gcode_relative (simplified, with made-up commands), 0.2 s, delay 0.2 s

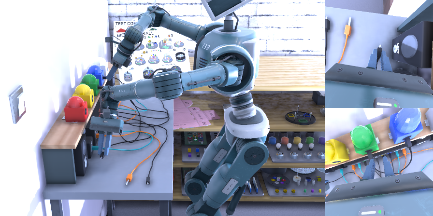R 519 -30 224, 51 -5 -86, -12 -99 -1, 24. L 505 351 66, 12 49 -86, 98 -19 3, 12. Base. Camera 270 1647 780, 2 -92 -39, -100 -1 -1

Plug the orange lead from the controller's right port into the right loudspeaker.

T1 G91 G1 X-16.6 Y-36.2 Z-3.6 A0.0 B-0.5 C-8.2 S23.8
T2 G91 G1 X-1.8 Y-21.3 Z17.6 A0.0 B0.0 C-8.4 S0.0
